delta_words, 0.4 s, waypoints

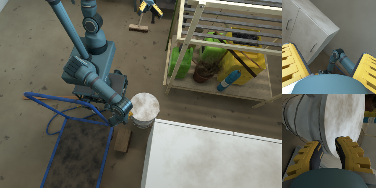R -104 1327 335, 58 69 43, 56 -72 40, 26. L 50 615 694, 23 13 -97, -86 -43 -26, 87. Camera 1922, 0 93 37, 100 0 0

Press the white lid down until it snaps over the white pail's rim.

R right 55 up 20 away 40 tipnear 3 ccw 6 tipleft 2 close 17 L away 1 open 1
